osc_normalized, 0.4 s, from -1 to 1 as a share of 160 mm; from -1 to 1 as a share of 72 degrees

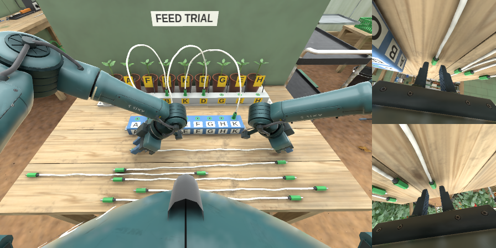R 415 -354 29, 1 -70 -71, 100 0 0, 25. L 410 175 28, 0 70 -71, -100 -1 -1, 25. Base. Head 0 48. Camera 108 0 481, 67 0 -74, 0 -100 0

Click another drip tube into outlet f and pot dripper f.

[-0.001, -0.002, -0.073, 0.000, 0.001, 0.006, 0.99, -0.001, 0.000, -0.070, 0.000, 0.000, 0.000, 0.99, 0.000, 0.000, 0.000, 0.000, 0.000]
